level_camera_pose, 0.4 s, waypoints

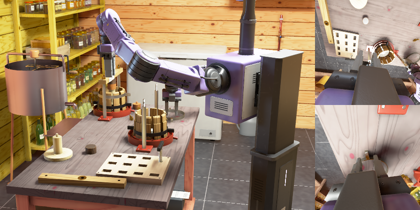R 73 662 2096, 0 99 13, -100 0 -1, 36. L -190 372 1698, 1 100 1, 19 -1 98, 27. Base. Camera 712, 0 28 96, 100 0 0
R518666774500599513400500499036 L453593675501600501519499598027 B500500500

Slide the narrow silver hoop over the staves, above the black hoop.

R519674774500599514400500498036 L452593672500600500519500598027
